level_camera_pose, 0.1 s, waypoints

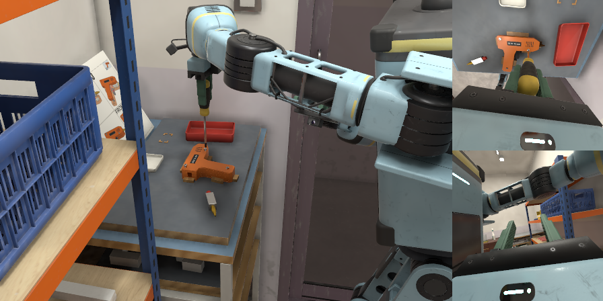R 191 436 990, -42 -48 -77, -87 -3 50, 52. L -59 489 1155, 0 100 0, 35 0 94, 29. Base. Camera 1571, 0 49 87, 100 0 0
R548609498458452423413497550052 L485622539500600500535500594029 B500500500

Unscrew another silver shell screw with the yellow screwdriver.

R548609498458452423413497549052 L485622538500600500587500549000
